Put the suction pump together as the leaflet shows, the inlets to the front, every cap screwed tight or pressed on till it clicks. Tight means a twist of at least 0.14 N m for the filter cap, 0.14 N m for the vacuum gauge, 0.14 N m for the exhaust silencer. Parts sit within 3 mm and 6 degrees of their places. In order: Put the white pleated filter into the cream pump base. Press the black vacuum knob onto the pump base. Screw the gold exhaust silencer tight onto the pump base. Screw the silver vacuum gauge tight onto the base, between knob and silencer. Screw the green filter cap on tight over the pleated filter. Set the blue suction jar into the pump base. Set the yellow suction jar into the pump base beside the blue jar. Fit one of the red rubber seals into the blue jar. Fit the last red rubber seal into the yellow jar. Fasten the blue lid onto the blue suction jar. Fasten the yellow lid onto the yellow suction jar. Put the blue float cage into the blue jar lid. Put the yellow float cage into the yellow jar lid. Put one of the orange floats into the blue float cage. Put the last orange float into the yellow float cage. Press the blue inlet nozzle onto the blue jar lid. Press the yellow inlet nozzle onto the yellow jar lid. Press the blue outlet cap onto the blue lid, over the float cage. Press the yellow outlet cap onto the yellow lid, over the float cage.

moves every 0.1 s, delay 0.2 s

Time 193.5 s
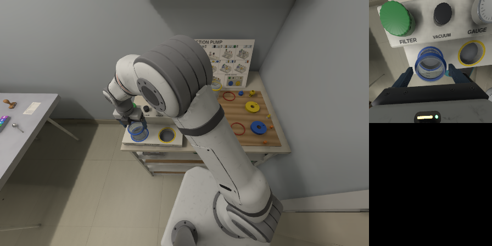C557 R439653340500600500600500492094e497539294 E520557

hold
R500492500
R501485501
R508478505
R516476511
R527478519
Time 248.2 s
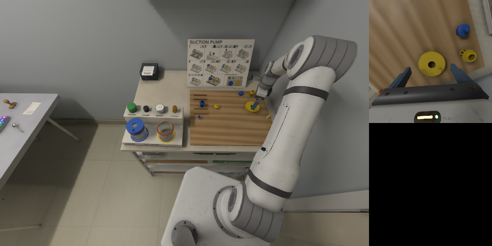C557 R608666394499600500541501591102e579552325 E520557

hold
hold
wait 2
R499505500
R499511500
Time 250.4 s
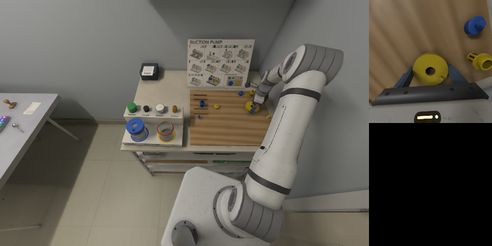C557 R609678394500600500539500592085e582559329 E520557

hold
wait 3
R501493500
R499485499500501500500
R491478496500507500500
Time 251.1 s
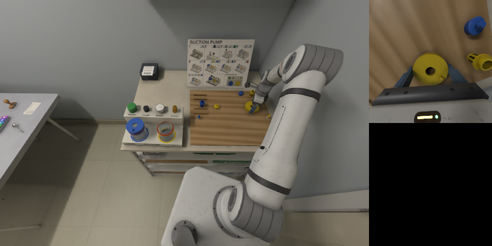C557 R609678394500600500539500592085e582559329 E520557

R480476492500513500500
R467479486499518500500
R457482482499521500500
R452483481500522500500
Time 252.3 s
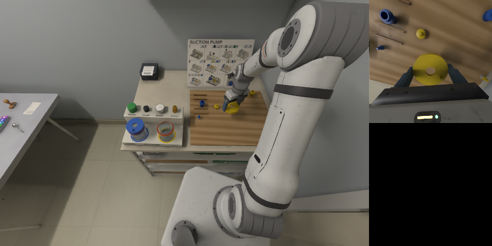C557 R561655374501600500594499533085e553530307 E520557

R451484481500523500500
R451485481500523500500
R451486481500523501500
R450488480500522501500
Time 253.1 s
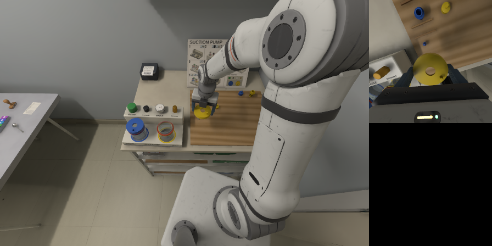C557 R521644357501600500595499468085e538522291 E520557

R449495480500523500500
R450497481500522500500
R452498482500521501500
R458499484500519501500
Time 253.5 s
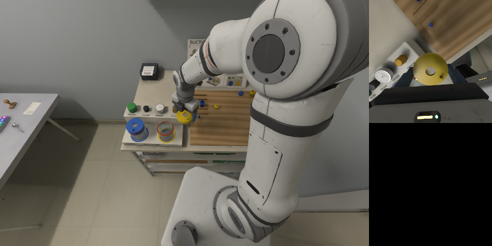C557 R499641348501600500578500438085e531521286 E520557

R465500487500516500500
R475500491500511500500
R484500494499507501500
R493500497
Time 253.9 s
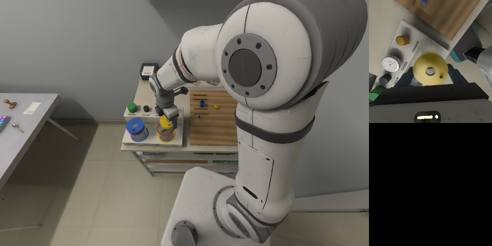C557 R481640341501600500557500418085e524522284 E520557

R498499499500501500500
hold
hold
hold
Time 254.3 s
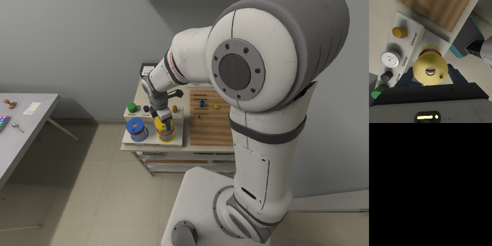C557 R476640339500600500552500414085e522523284 E520557

R499506500502500497500
R499512500504500494500
R498515500505499492500
R498514499505499492500
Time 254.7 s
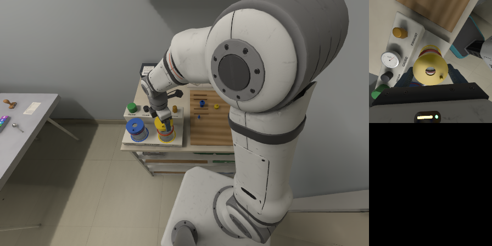C557 R476641339502600501552500414085e521523284 E520557

R499510499503500495500
R500506500
R501504500
R501503500
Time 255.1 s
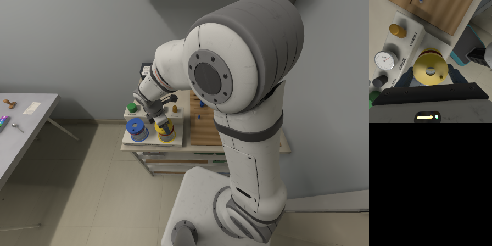C557 R476647339512599507552500415085e516526286 E520557

R501502501
R503501502
R503500502
R503500501
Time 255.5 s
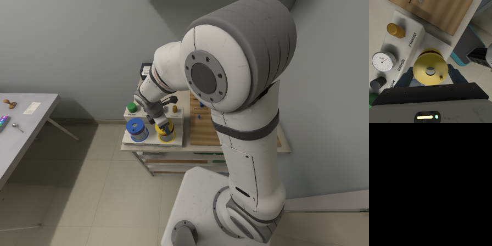C557 R476649339512599507552500415085e515526287 E520557

R502501500499500502500
R501503500497500505500
R500503500496500507500
R499503500496500506500
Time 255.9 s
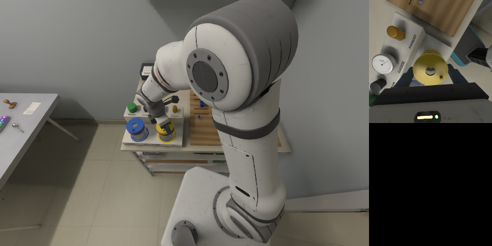C557 R477649340511599507552500415085e516526287 E520557

R499501500497500505500
R499500499498500504500
R499500499
R499500500500500501500
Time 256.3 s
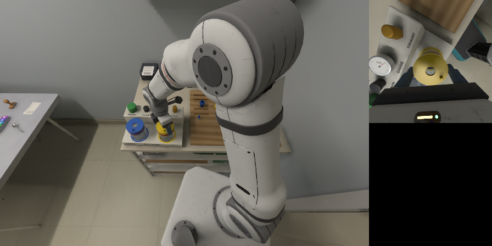C557 R477650339502600501552500415085e518526289 E520557

hold
hold
R500502500
R500504499
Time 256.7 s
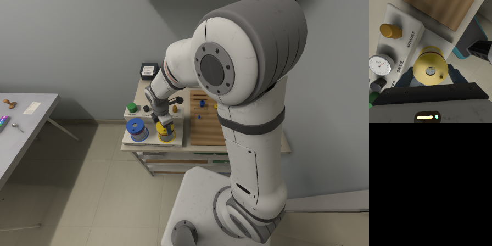C557 R476651339500600500552500415085e518526289 E520557

R500505499
R501505500
R501507499
R501509499
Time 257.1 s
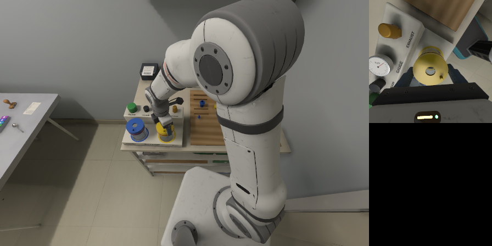C557 R476652340500600501552501415085e517526290 E520557

R500509499
hold
hold
R500505500
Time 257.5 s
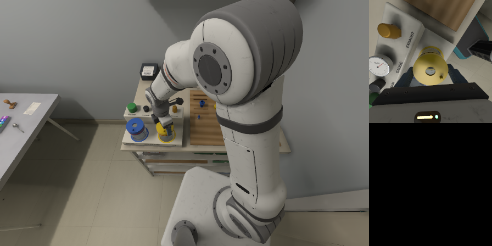C557 R476652340499600501552501415085e517526290 E520557

R500502500499500499517
hold
hold
R500501500499500500500
hold
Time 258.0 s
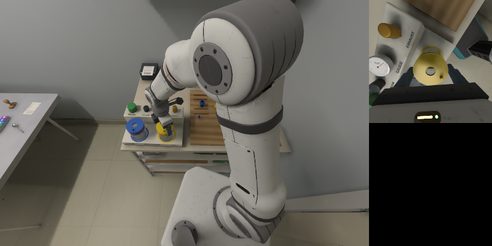C557 R476652339500600501552501415090e517526290 E520557

hold
hold
hold
R500493500
R500486500500500500460
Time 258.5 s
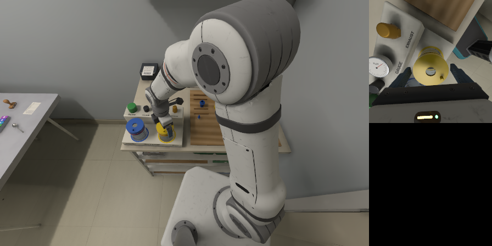C557 R476652339500600500552500415102e517527290 E520557

R501477501500498500460
R505473505500496500460
R515477516500492500460
R526484528500487500460
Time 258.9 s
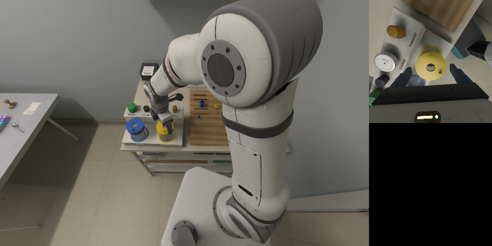C557 R477643340500600500555500416090e521524286 E520557

R532489535500484500460
R534493537500484500466
R534495537500484500500
R534497538500484500500
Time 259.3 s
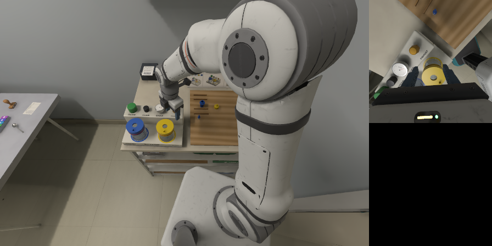C557 R488638352500600500569500428058e526523288 E520557

R534500538500484499500
R534503537500484499500
R533510536500483500500
R533516535501483500500
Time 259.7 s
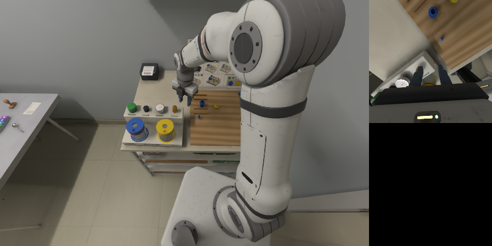C557 R503637369500600500585500447038e530526296 E520557

R531523533501484500500
R528528530500484500500
R525531528500484500500
R523532525501485500500
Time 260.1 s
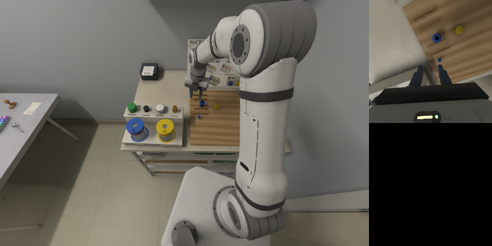C557 R517645384500600500595500470038e534532309 E520557

R519528520501488500500
R514523516501490500500
R510517511501493500500
R507511507500495499500
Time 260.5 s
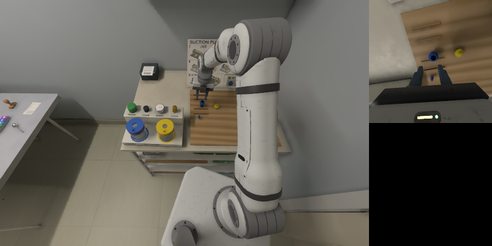C557 R527659395500600500600500492038e538544323 E520557

R504505503
hold
hold
hold
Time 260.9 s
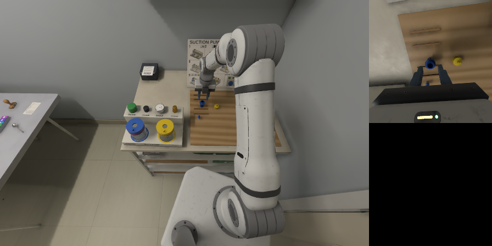C557 R529662397500600500600500497038e538546325 E520557

hold
R499504499
R499509499
R500512499
R500513500
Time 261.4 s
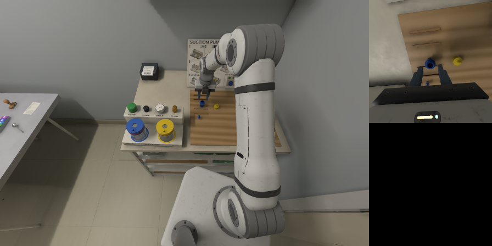C557 R528663397500600500600500496038e538547326 E520557

R500510500
R500508500
hold
hold
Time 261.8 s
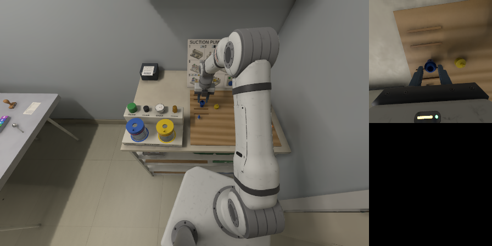C557 R528668397500600500600500496038e538549328 E520557

R500500500501500501462
hold
R500500500500500500500
hold
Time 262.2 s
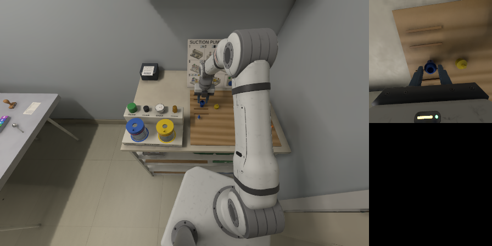C557 R528669397500600500600500496035e538549328 E520557

hold
hold
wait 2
R500493499
R499485499
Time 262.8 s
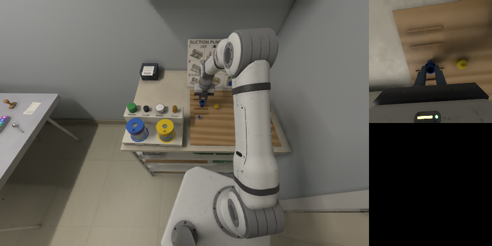C557 R528669397500600500600500496021e538549328 E520557

R495476497
R490470494
R481465488
R474462484
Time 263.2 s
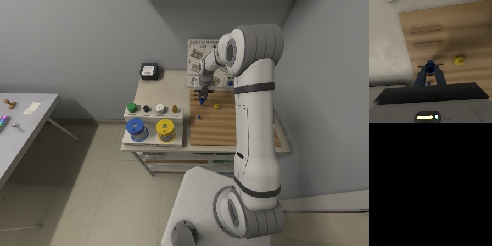C557 R527662396500600501600500496021e538546325 E520557

R470461482
R469462481
R467465479
R464468478
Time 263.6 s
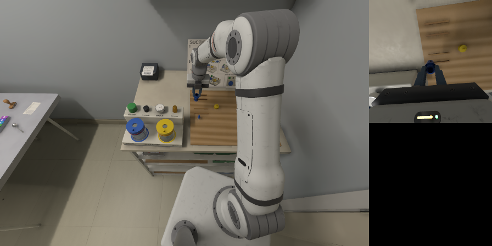C557 R514643388500600501600500496021e533535312 E520557

R462473476
R460478475499501500500
R457483474
R456487473
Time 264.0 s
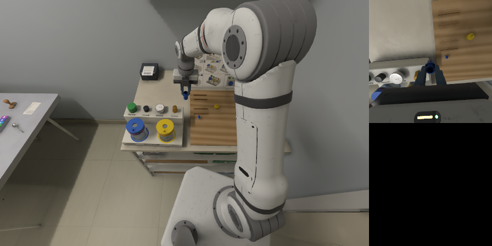C557 R500632379500600501600500496021e530530303 E520557

R456492472
R455495472
R455498472
R455500473
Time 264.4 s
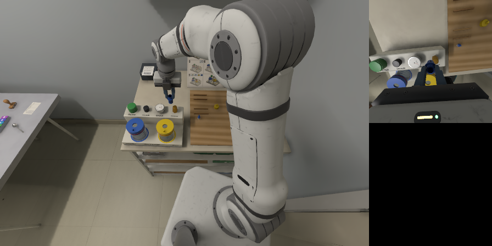C557 R478627365500600500600500495021e522527295 E520557

R455502472
R455503472500500500500
R456505473
R458506475
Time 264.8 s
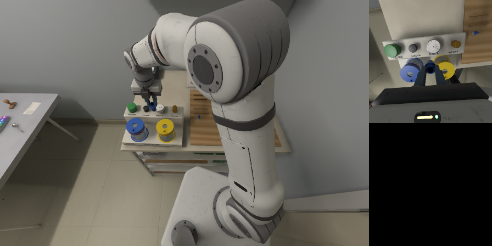C557 R461628354500600500600500495021e516528291 E520557

R464507478
R471507482
R480506488
R488504492
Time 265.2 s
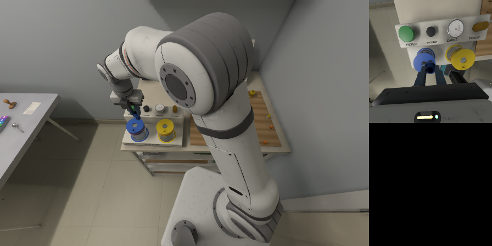C557 R442631342501600500600499495021e505531289 E520557

R494502496
R498501499
hold
hold
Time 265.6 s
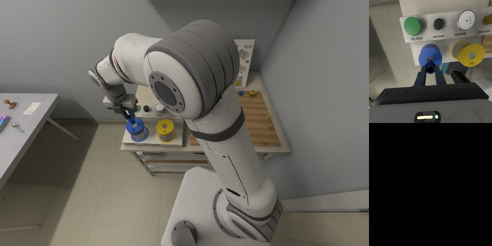C557 R439632340500600500600500495021e504532288 E520557

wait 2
R501502500
R501504500
R500505500
R500506500
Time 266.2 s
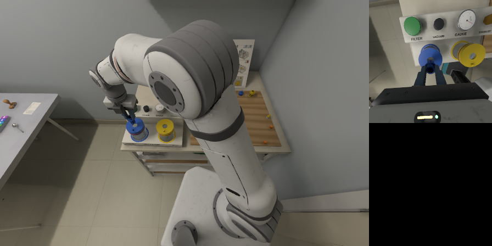C557 R439633340500600500600500495021e503532289 E520557

R500506500
R500505500
R501505500
R501505500
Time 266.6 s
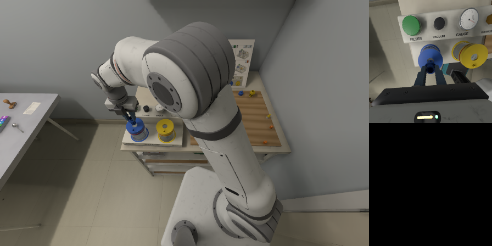C557 R439635340500600500600500495021e503533289 E520557

R500505500
R500505499
R500505499
R500505500
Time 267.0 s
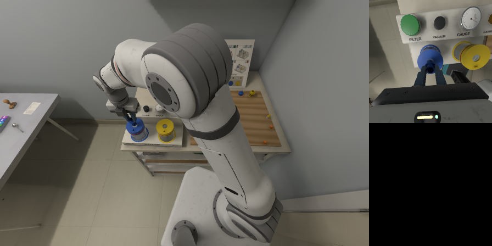C557 R439638340500600500600500495021e502534290 E520557

R500506501
R500506500
R500505500
R500504500
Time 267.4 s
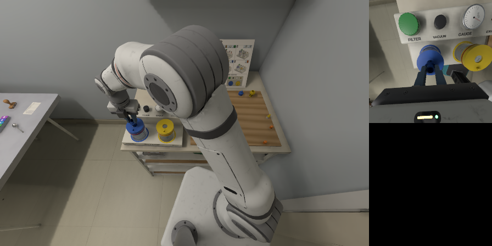C557 R439640340500600500600500495021e501534290 E520557

R500505500
R500505500
R500505500
R500505500
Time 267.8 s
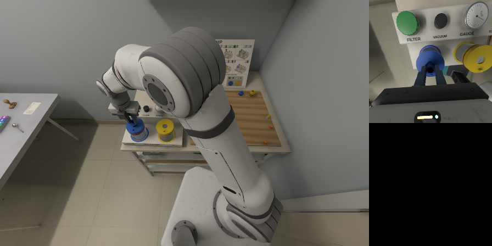C557 R439642340500600500600500495021e500535291 E520557

R500505500
R501506500
R501506499
R500505500500500500517
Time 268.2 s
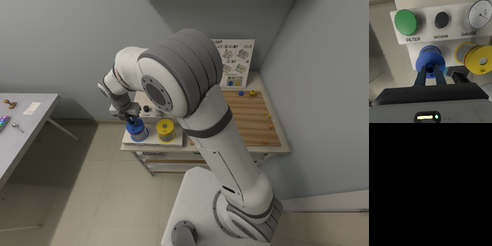C557 R439645340500600500600500495021e500536291 E520557

hold
hold
hold
hold
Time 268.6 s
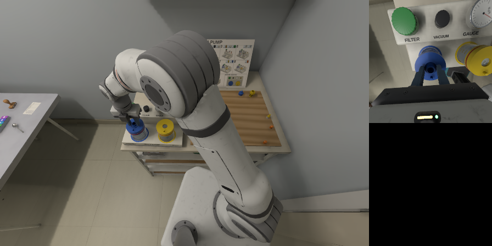C557 R439646340500600500600500495035e499537292 E520557

hold
R500493500
R502486500
R512484505
R525486510
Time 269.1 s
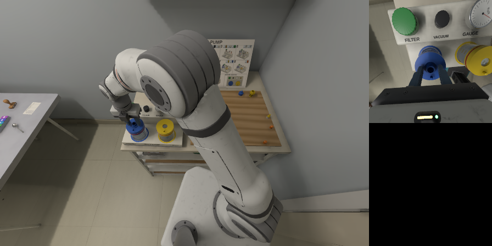C557 R439644340500600500600500495038e500535291 E520557

R537491516
R544496520
R548498522
R550498522500500500500
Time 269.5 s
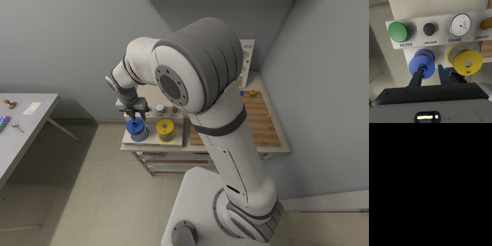C557 R451639346500600500600500495038e509531292 E520557

R550498521
R550498522
R549498522
R549498522
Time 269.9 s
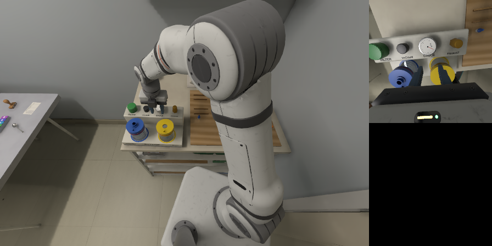C557 R473639356499600500600501495038e519528294 E520557

R550499522
R550500522
R550499522500499500500
R549499522
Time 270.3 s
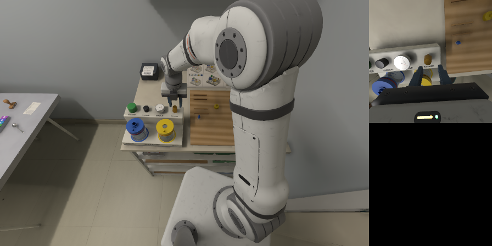C557 R495638366500600500600500495038e529527297 E520557

R549500522
R550500522
R550500522
R550500522
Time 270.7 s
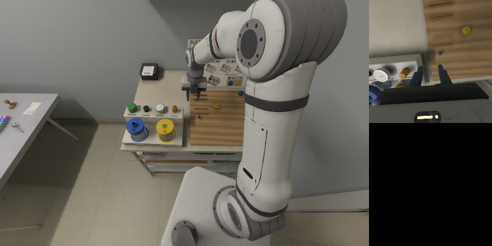C557 R517638376499600500600501496038e537528302 E520557

R549501522
R549502522
R549504522
R549506522
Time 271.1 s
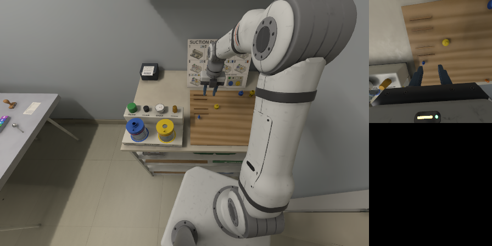C557 R536638384499600500600501496038e544530307 E520557

R549508522
R549510521
R549512521501499500500
R548513522
